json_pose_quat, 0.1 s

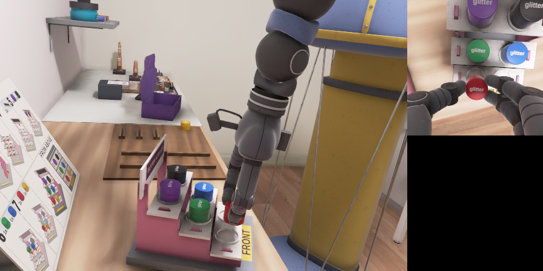R 801 135 897, 7 -11 -99, -78 -62 1, 29, tips 0 -26 176, 15 25 178, -15 26 178. Base. Camera 1211 424 1198, -69 -64 -34, -71 70 10
{"arm": {"position": [0.801, 0.135, 0.897], "rotation": [0.032, 0.899, -0.433, 0.054], "gripper": 0.029, "thumb": [0.000, -0.026, 0.176], "index": [0.015, 0.025, 0.178], "middle": [-0.015, 0.026, 0.178]}, "base": [0.000, 0.000, 0.000]}

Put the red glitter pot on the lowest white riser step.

{"arm": {"position": [0.802, 0.134, 0.876], "rotation": [0.029, 0.899, -0.434, 0.058], "gripper": 0.014, "thumb": [0.000, -0.016, 0.173], "index": [0.015, 0.019, 0.176], "middle": [-0.015, 0.017, 0.175]}}
